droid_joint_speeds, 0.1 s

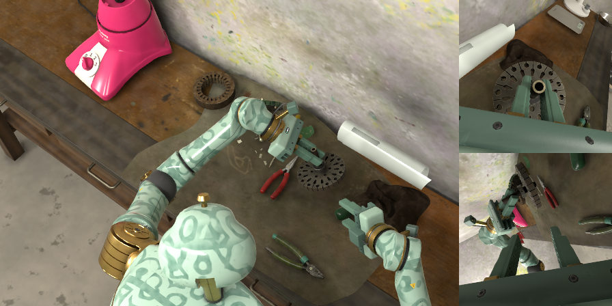R joints 49 30 -34 118 -130 77 -118, 505 -22 980, 28 84 -47, -30 -39 -87, 44. L joints 56 32 -29 85 -115 86 -65, 614 139 937, 25 -82 -52, -92 -36 13, 15. Torso joints 254. Camera -216 -469 2485, 38 42 -82, 64 -77 -10

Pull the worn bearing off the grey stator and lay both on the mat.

[0.09, -0.11, -0.23, -0.10, -0.33, -0.11, -0.03, 0.60, -0.20, -0.05, 0.11, 0.18, 0.40, 0.15, -0.01, 1.00, 0.000]
